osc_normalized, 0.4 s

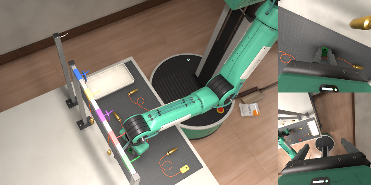R 629 -112 531, 0 0 -100, 0 -100 0, 110. L 632 368 15, 2 0 -100, 31 -95 1, 20. Camera 831 674 1123, -26 -41 -87, -91 42 7

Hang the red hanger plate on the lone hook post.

[-0.003, 0.000, 0.002, 0.000, 0.000, 0.000, -1.00, -0.001, -0.002, -0.010, 0.000, 0.000, 0.000, 0.99]
